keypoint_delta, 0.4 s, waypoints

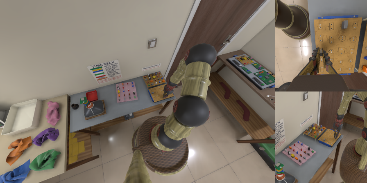R 304 932 457, -1 100 0, -32 -1 95, 9. Camera 999, 0 88 48, 100 0 0

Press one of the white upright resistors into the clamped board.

R498500500497500508503500493
